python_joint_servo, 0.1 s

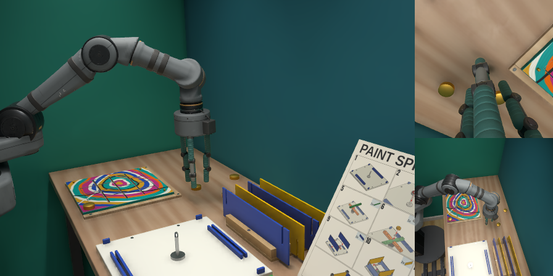R joints -26 47 47 69 -21 75 55, 630 -97 65, 1 0 -100, -99 12 -1, 46. Torso joints 683. Base. Camera 138 -1195 522, 42 87 -27, 89 -45 -5
arm.servo_j([-0.453, 0.822, 0.817, 1.210, -0.365, 1.307, 0.955])
arm.gripper.move(0.046)
torso.move(0.683)
base.move(0.000, 0.000, 0.000)

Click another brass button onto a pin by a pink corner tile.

arm.servo_j([-0.257, 0.578, 0.968, 0.935, -0.401, 1.443, 0.877])
